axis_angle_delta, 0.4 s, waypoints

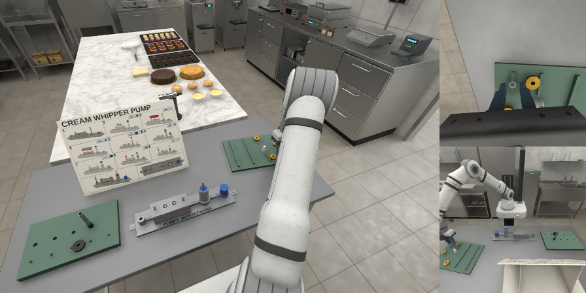R 534 -395 43, 0 0 -100, 3 100 0, 25. Base. Camera 1 119 715, 68 -27 -68, -37 -93 0

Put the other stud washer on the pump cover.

position: 0.0 0.0 -1.2
base: 0.0 0.0 0.0
